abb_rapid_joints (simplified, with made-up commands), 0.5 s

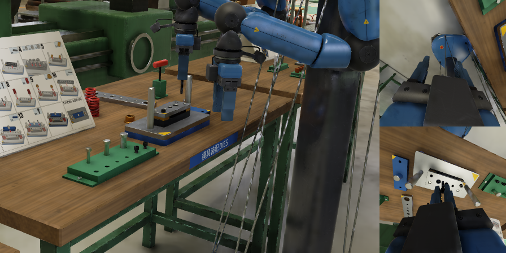R joints -9 -26 133 1 -107 -149, 269 -183 169, 0 1 -100, 36 93 1, 12. L joints -21 -21 127 0 -107 13, 284 136 154, 0 0 -100, -14 -99 0, 65. Torso joints 831. Base. Camera 863 1323 529, -37 -88 -30, -93 36 7
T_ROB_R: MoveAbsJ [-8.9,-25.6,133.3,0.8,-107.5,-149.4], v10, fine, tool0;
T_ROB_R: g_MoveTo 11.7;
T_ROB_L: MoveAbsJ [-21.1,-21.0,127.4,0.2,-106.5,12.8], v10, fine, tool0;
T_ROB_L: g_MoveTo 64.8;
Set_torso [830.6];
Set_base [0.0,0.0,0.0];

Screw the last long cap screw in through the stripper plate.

T_ROB_R: MoveAbsJ [-0.7,-31.4,130.9,0.2,-99.4,-167.6], v150, fine, tool0;
T_ROB_R: g_MoveTo 0.1;
T_ROB_L: MoveAbsJ [-21.2,-21.0,127.4,0.2,-106.5,12.9], v10, fine, tool0;
